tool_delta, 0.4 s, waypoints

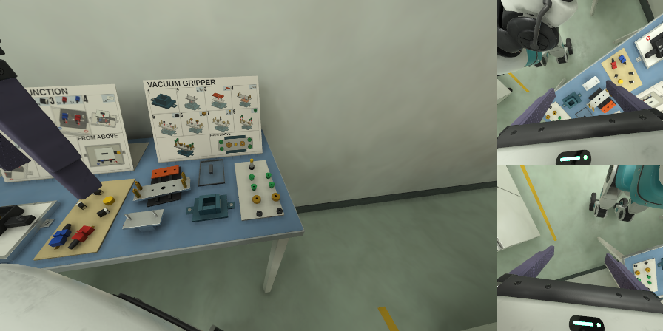R 377 174 49, 0 100 0, -94 0 33, 128. L -249 138 146, 0 100 0, -94 0 33, 128. Base. Head 19 42. Camera 430, 0 66 75, 100 0 0

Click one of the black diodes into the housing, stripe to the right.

R500502499500500500500 L501501500500499500500 B507500489
